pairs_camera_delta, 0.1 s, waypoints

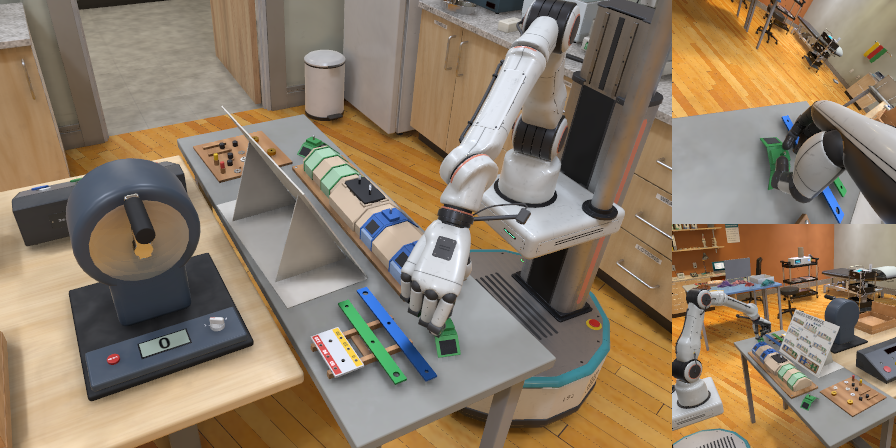R 199 188 1090, -1 81 59, -44 52 -73, 4, tips 24 48 155, 25 85 157, 9 62 105, -14 57 93, -30 55 84. Base. Camera 825, 2 -81 -59

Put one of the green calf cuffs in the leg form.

position x=+0 y=+0 z=+0 grip=-4 thumb thumb_x=+0 thumb_y=+6 thumb_z=+0 index index_x=+1 index_y=-6 index_z=+0 middle middle_x=+0 middle_y=+0 middle_z=+0 ring ring_x=+0 ring_y=+0 ring_z=+0 little little_x=+0 little_y=+0 little_z=+0 | base forward=+0 left=-1 turn_left=+0.0
